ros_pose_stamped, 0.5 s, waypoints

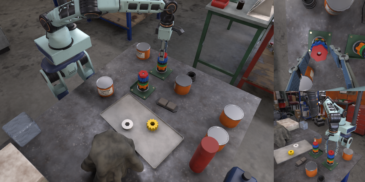R 547 350 147, 0 1 -100, 46 -89 0, 63. Base. Camera 1063 -385 851, -46 46 -76, 71 70 -1
pose: {position: {x: 0.5469, y: 0.3499, z: 0.1467}, orientation: {x: -0.972, y: -0.236, z: -0.003, w: 0.003}}
gripper: {position: 0.0635}
base: {forward: 0.0000, left: 0.0000, turn_left: 0.000}

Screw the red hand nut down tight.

pose: {position: {x: 0.5475, y: 0.3507, z: 0.1472}, orientation: {x: -0.972, y: -0.235, z: -0.004, w: 0.003}}
gripper: {position: 0.0395}
base: {forward: -0.0001, left: -0.0001, turn_left: 0.000}
